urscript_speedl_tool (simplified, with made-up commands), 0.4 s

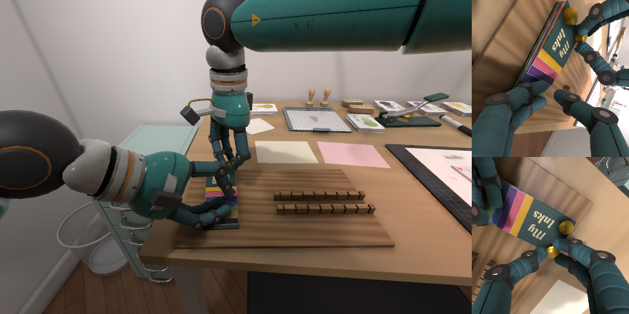R -11 239 326, 0 100 0, -57 0 82, 7, tips 0 -12 145, 12 11 146, -12 12 147. L -22 244 229, 65 64 40, 49 -76 43, 8, tips 0 13 145, 12 -12 146, -12 -12 147. Base. Head -1 35. Camera 287, 0 57 82, 100 0 0

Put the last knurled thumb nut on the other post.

right: speedl(in_tool([0.004, 0.004, 0.003, 0.00, 0.00, 1.81]), a=5)
right: rq_move(255)
right: set_thumb([0.000, 0.000, 0.000])
right: set_index([0.000, 0.000, 0.000])
right: set_middle([0.000, 0.000, 0.000])
left: speedl(in_tool([0.000, 0.000, 0.000, 0.00, 0.00, 0.00]), a=5)
left: rq_move(234)
left: set_thumb([0.000, 0.000, 0.000])
left: set_index([0.000, 0.000, 0.000])
left: set_middle([0.000, 0.000, 0.000])
set_base([0.000, 0.000, 0.000])
set_head([0.00, 0.00])
